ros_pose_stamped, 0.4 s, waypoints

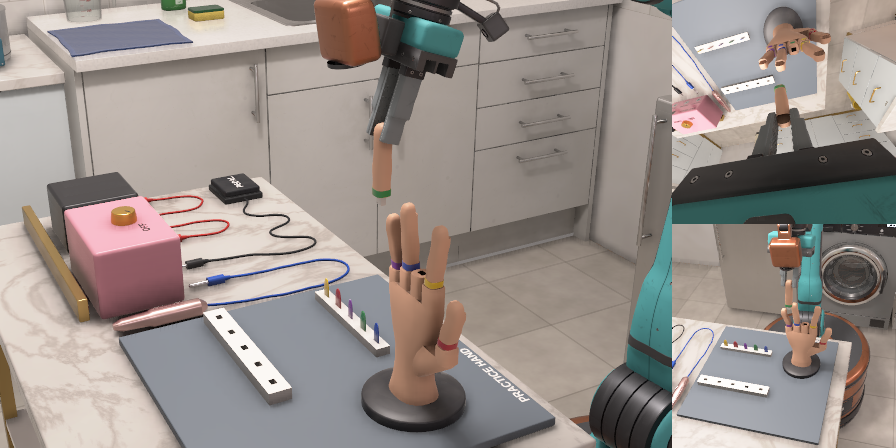R 547 81 350, 32 2 -95, -9 100 -1, 18. Camera 965 978 674, -34 -85 -40, -93 38 -1
pose: {position: {x: 0.5468, y: 0.0809, z: 0.3495}, orientation: {x: -0.044, y: 0.986, z: 0.002, w: 0.161}}
gripper: {position: 0.0182}

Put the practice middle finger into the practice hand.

pose: {position: {x: 0.5150, y: 0.1197, z: 0.3595}, orientation: {x: -0.045, y: 0.986, z: 0.007, w: 0.162}}
gripper: {position: 0.0002}
